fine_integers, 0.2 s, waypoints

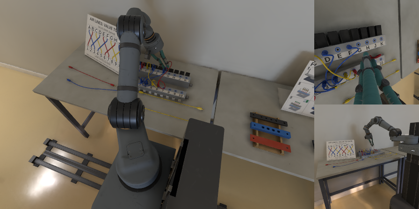R 156 -623 160, -41 -16 -90, -73 -53 42, 18. Base. Camera -37 101 798, 19 -54 -82, -95 -32 0
15560,-62302,16035,24519,-12888,-4151,1759,0,0,0

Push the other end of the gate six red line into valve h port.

12273,-64593,14442,23558,-13476,-3823,0,-13,2,-1
